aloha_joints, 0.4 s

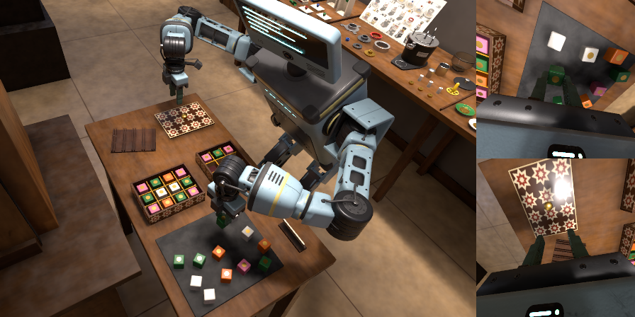R joints 132 68 -85 125 101 -99 60, 413 -308 148, 0 0 -100, 3 100 0, 45. L joints 127 42 -91 101 94 -92 69, 525 203 95, 0 1 -100, -17 99 1, 29. Torso joints 339. Base. Camera 880 624 968, -45 -50 -74, -82 57 11
[2.210, 0.729, -1.588, 1.765, 1.639, -1.603, 1.204, 0.27, 2.300, 1.181, -1.485, 2.174, 1.764, -1.733, 1.042, 0.41, 0.339, 0.000, 0.000, 0.000]

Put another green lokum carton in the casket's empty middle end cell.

[2.247, 0.620, -1.598, 1.985, 1.677, -1.621, 1.440, 0.24, 2.300, 1.181, -1.485, 2.175, 1.764, -1.733, 1.042, 0.41, 0.339, 0.000, 0.000, 0.000]
